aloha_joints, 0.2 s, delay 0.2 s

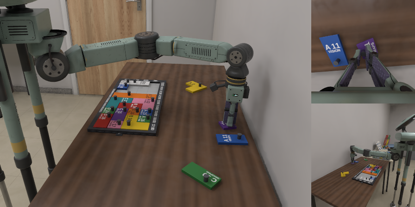R joints -17 96 90 63 85 92 155, 851 -166 34, 0 0 -100, 36 93 0, 12. Torso joints 548. Base. Camera 452 -954 517, 14 89 -44, 99 -15 1
[-0.296, 1.671, 1.578, 1.105, 1.476, 1.612, 2.697, 0.10, 0.548, 0.000, 0.000, 0.000]

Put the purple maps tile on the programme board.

[-0.292, 1.695, 1.564, 1.094, 1.461, 1.636, 2.702, 0.00, 0.548, 0.000, 0.000, 0.000]
